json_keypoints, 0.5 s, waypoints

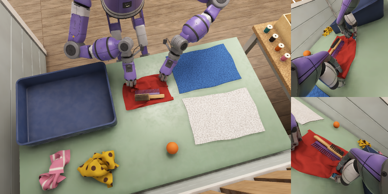R 454 -71 36, 0 0 -100, 99 -15 0, 16, tips 15 31 125, 21 63 126, 4 62 126, -12 63 122. L 455 115 15, 0 0 -100, -70 71 0, 21, tips 15 -29 125, 21 -65 125, 4 -64 126, -13 -65 122. Base. Camera 955 -135 1040, -36 10 -93, 25 97 1
{"right": {"points": [454.2, -71.7, 156.0, 436.5, -68.6, 35.9, 472.5, -73.8, 36.0], "thumb": [14.6, 31.4, 124.5], "index": [21.2, 63.1, 125.9], "middle": [3.8, 62.5, 125.7], "ring": [-12.2, 63.0, 121.9]}, "left": {"points": [454.7, 115.5, 135.3, 440.8, 129.9, 15.2, 469.4, 100.9, 15.4], "thumb": [15.1, -28.8, 124.6], "index": [21.3, -64.8, 125.3], "middle": [3.9, -64.4, 125.6], "ring": [-12.5, -64.8, 121.6]}, "base": [0.0, 0.0, 0.000]}

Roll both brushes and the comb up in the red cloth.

{"right": {"points": [454.3, -71.7, 151.9, 436.8, -68.6, 31.9, 472.3, -73.8, 31.9], "thumb": [14.5, 31.3, 124.6], "middle": [3.8, 62.4, 125.7], "ring": [-12.2, 63.2, 121.9]}, "left": {"points": [455.2, 116.1, 133.6, 440.5, 131.2, 13.6, 469.7, 101.7, 13.5], "thumb": [15.1, -28.3, 124.5], "index": [21.5, -65.5, 125.4], "middle": [4.3, -65.1, 125.7]}, "base": [0.2, 0.0, 0.000]}
